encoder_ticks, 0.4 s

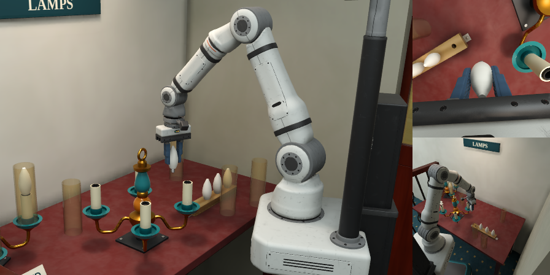R joints 26 23 115 0 43 23, 479 -201 209, -1 0 -100, 74 67 0, 32. Torso joints 517. Camera 92 1384 809, 16 -94 -30, -98 -18 4
2338,2307,3357,2046,2532,2305,32,517

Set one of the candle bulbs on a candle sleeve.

2256,2307,3230,2052,2661,2194,29,517
